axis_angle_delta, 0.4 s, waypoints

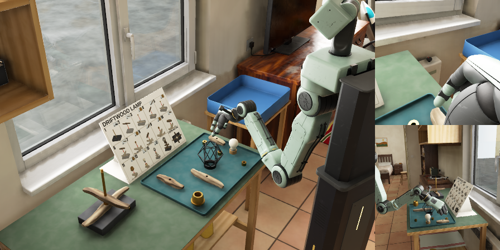R 652 25 85, 25 44 -87, 86 -50 0, 20, tips 20 29 148, 20 83 150, 8 53 90, -14 49 80. Base. Camera -765 1050 1196, 72 -45 -53, -53 -85 0

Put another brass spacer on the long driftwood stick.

position: 1.8 3.0 -4.3; gripper: 2.0; thumb: 0.0 0.0 0.0; index: 0.0 0.0 0.0; middle: 0.0 0.0 0.0; ring: 0.0 0.0 0.0
base: 0.0 0.0 0.0
